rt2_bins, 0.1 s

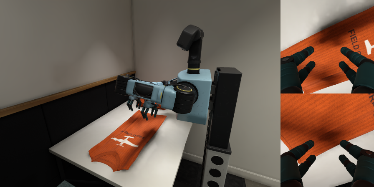R 508 -171 127, 0 0 -100, 50 87 0, 53, tips 19 -35 131, 19 34 131, -19 34 131, -19 -34 131. L 334 -70 129, 0 -1 -100, 50 86 -1, 54, tips 18 35 131, 19 -35 131, -19 -35 131, -19 35 131. Base. Camera 2 790 606, 40 -86 -31, -91 -42 -3

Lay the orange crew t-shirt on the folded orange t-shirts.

0 128 128 128 128 128 128 135 128 128 128 128 128 128 128 128 128 128 128 128 128 128 128 128 128 128 130 128 128 128 128 128 128 128 128 128 128 128 128 126 120 138
